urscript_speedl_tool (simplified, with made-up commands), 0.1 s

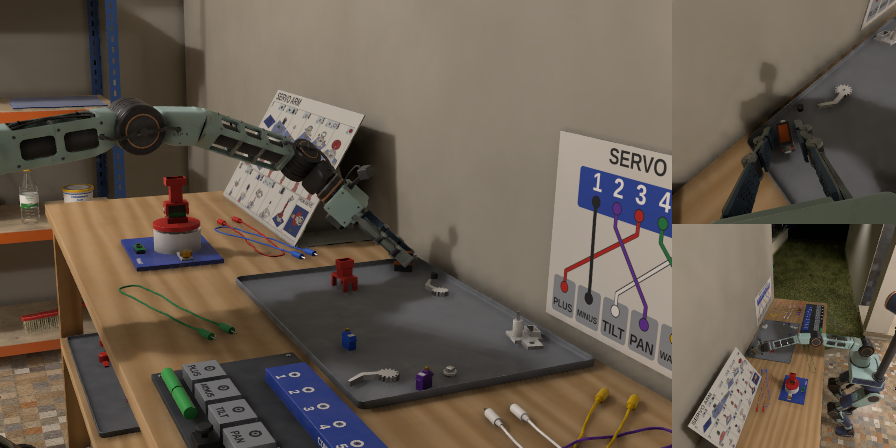R 142 499 1680, 75 65 -11, -14 -1 -99, 36. Base. Camera 540, 0 25 97, 100 -1 0

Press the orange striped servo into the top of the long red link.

speedl(in_tool([0.000, 0.000, 0.000, 0.00, 0.00, 0.00]), a=5)
rq_move(188)
set_base([0.000, 0.000, 0.00])
